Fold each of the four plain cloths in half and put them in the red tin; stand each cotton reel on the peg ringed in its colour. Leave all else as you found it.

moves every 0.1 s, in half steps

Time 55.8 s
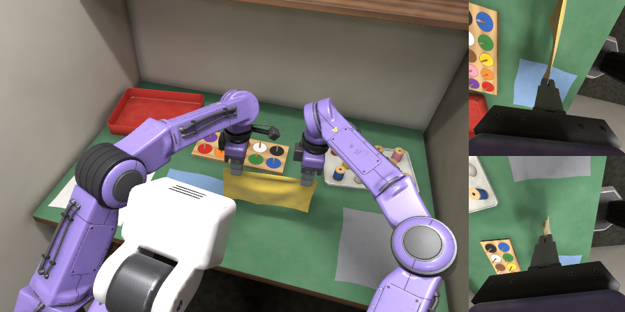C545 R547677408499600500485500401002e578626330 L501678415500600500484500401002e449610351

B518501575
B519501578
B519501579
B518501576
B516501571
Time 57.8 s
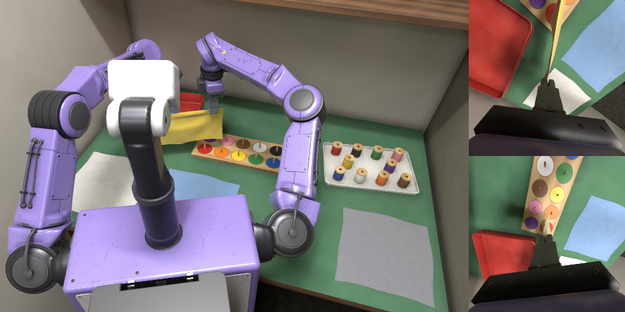C545 R486678483500600500522500402002e544626422 L441678473500600500522500402002e416610394

B563499489
B556500490
B546500492
B535500493
B523500495
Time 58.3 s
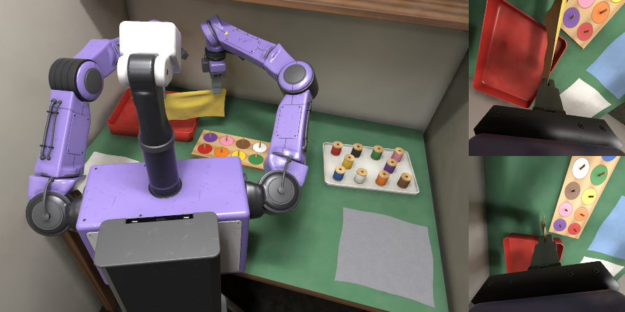C545 R488678510500600499519499402002e543626446 L442678501500600500518500402002e414611422

B511500498
hold
hold
hold
hold
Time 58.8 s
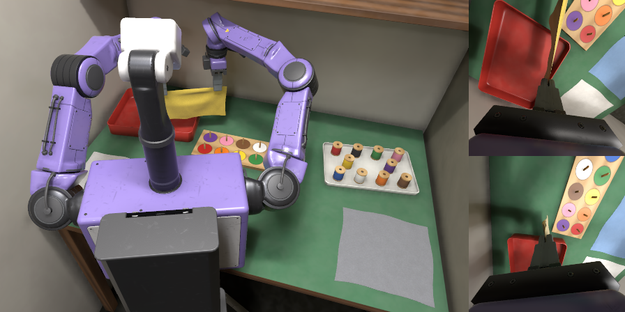C545 R488677511500600500518500402002e543626448 L442677503500600500518500402002e414610425

L499502503
hold
hold
hold
hold
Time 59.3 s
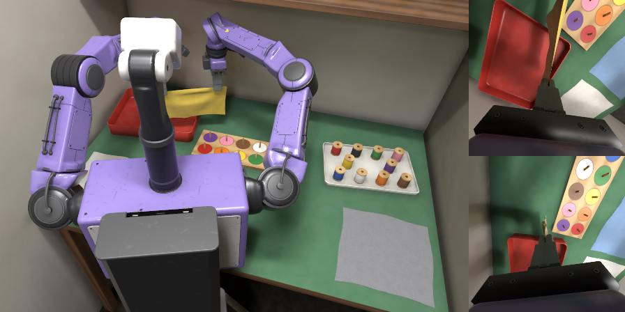C545 R488678511500600500518500402002e543626448 L442678503500600500518500402002e414611425

hold
hold
hold
hold
hold
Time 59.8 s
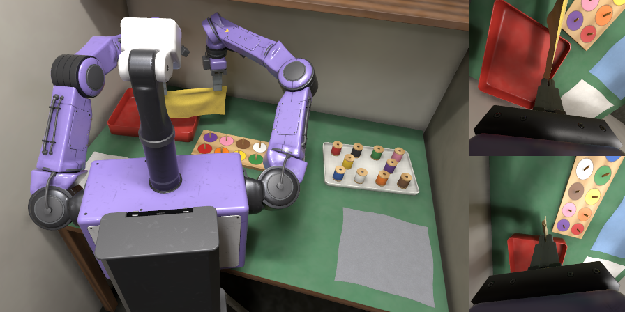C545 R488678511500600500518500402002e543626448 L442678503500600500518500402002e414611425

hold
hold
hold
hold
hold
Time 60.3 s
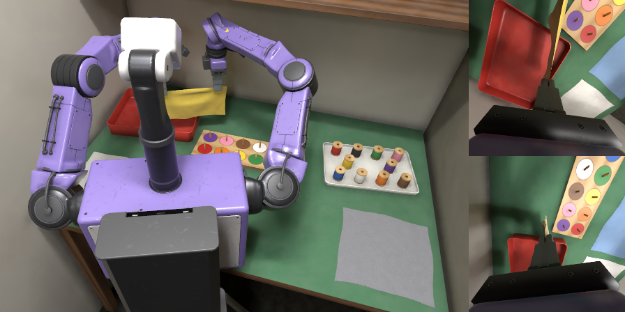C545 R488678511500600500518500402002e543626448 L442678503500600500518500402002e414611425

hold
hold
R497500502502500499500 L498500504
R493498507504502499500 L492500510503502501500
R487498513507504500500 L486500519506504501500
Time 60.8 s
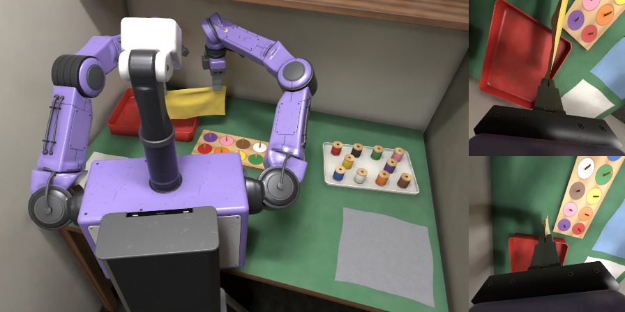C545 R487678512500600501518501402002e543626448 L441678504500600501517501402002e414611425

R483496518510506501500 L480498528510506501500
R478496524512508500500 L475498538513508498500
R472496530514510500500 L469498547516508499500
R464496540519512500500 L462498556519510500500
R460496545522512500500 L458500563522512500500
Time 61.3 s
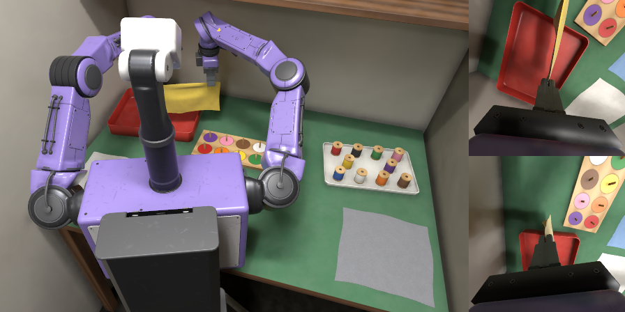C545 R481677519500599512511512401002e538627450 L435678514500599511511511401002e412612427

R457498547524512501500 L455498570524514501500
R456500546524514501500 L453500571524514501500
R454500547524514501500 L454500573524514501500
R455502548524514501500 L454502573524514501500
R454506547524514501500 L453504571524514501500
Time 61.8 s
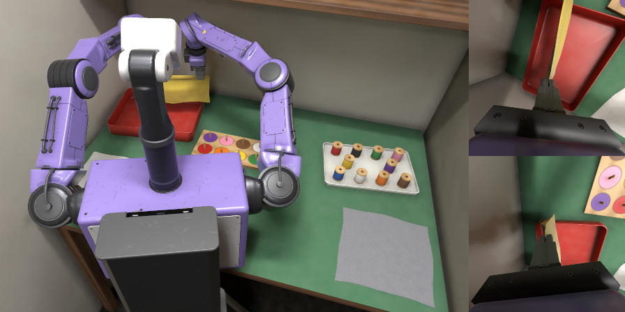C545 R471677529502596529500529404002e528629452 L425678529502596528500528404002e408617431

R454510547524514501500 L455508570524514501500
R455514544524514501500 L456512567524514501500
R455520544524514501500 L457514566524514501500
R457528540520512501500 L458522561522512500500
R460534538516510499500 L461532554517510501500
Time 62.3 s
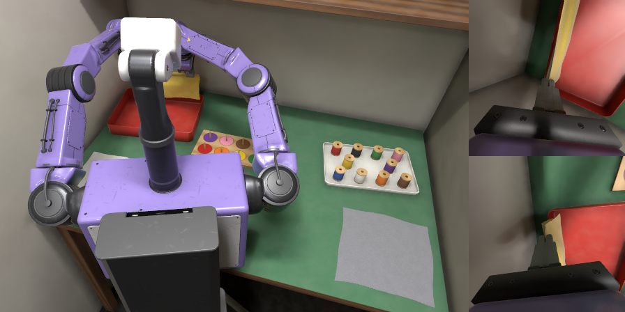C545 R461681538505590544490544411002e517634453 L415681543506590543491544411002e403624436

R466540529510506501500 L469540540
R475542521 L476542525506502501500
R486540512 L486538512
R492532503 L492530503
R497522499 L496522498
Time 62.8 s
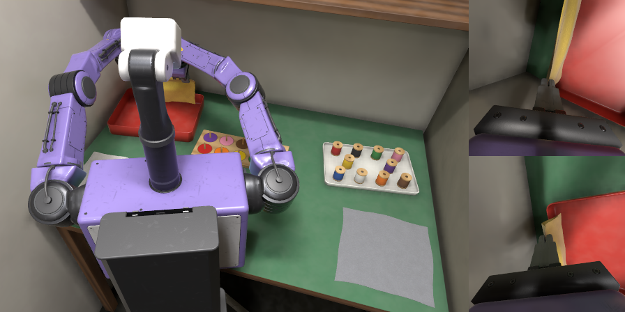C545 R457690542506588546489547412002e510641454 L411690548506588546489547412002e400631439

R498514497 L498514497
R499512496 L498512494
R500512488 L498510489
R500516481 L498516482
R497520473 L497520473e483474485
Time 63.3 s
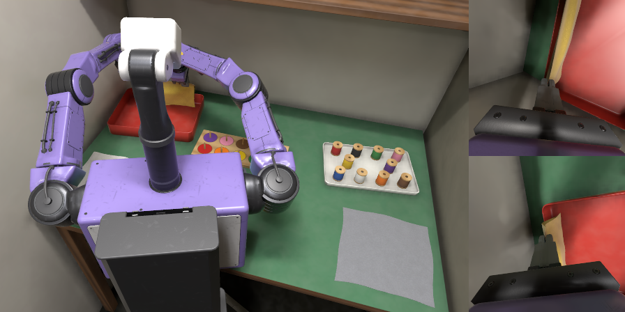C545 R457693540506588547489547412002e512641454 L410693546506588546489547412002e400629438

R496524469 L496526469
R495526467 L495524467
R495526467496500501500 L495526467496500501500
R497528466493500500500 L496528464493500500500
R497528466491500501500 L496528464491500501500
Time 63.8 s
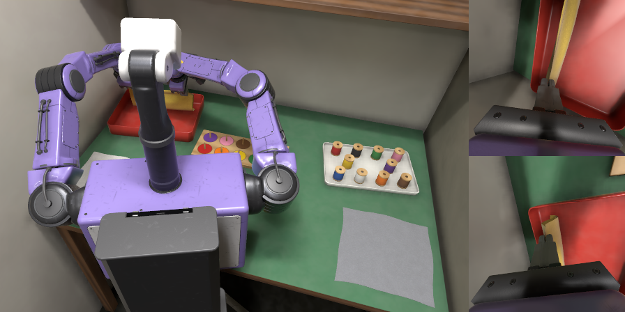C545 R456699533506589545489545411002e517640455 L409699538506589544489545411002e397624435

R496528464491500501500 L494528466491500501500
R496526464489500502500 L494526466489500502500
R496526464488500500500 L494526466489500502500
R496526464488500500500 L496528464489500502500
R496528464488500500500 L496528464489500502500
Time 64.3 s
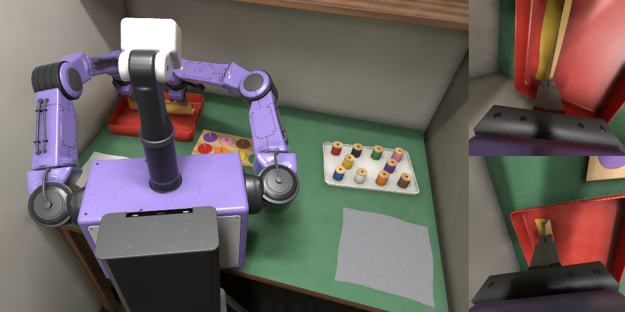C545 R455705525505593538489538408002e519640455 L408705531505592538489538408002e396621433

R494528466489500502500 L494526466489500502500
R496528464491500501500 L494526466489500502500
R496526464491500501500 L496526464491500501500
R496526464491500501500 L496526464491500501500
R496526464489500502500 L496526464491500501500
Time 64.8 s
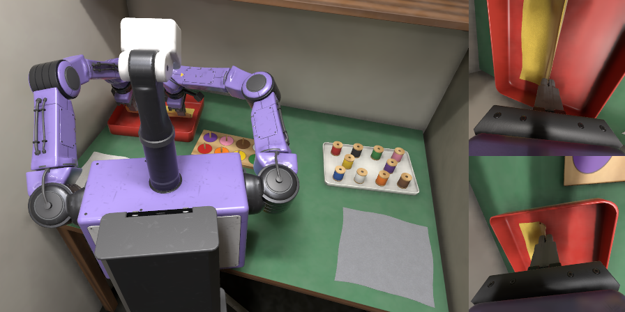C545 R454711517504595531488531406002e521642456 L407711523504595531488531406002e396620432

R496526464489500502500 L494526466489500502500
R496526464489500502500 L494526466489500502500
R495526467491500501500 L494526466489500502500
R496524469491500501500 L495524467491500501500
R496520472493500500500 L496520472491500501500
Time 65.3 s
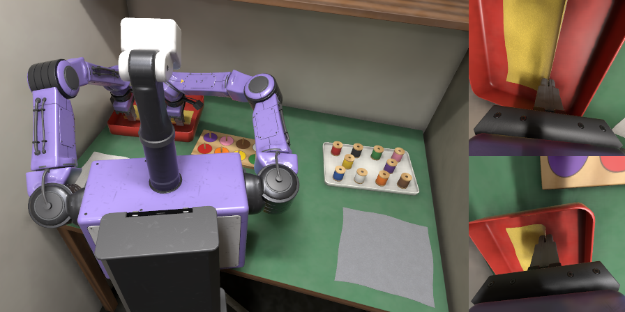C545 R453716510503597524488524404002e523643457 L406717516503597524488524404002e395619432

R497516478493500500500 L497516478
R498514482 L498512482496500501500
R498510487496500501500 L498508487496500501500
L499506491
R499502496
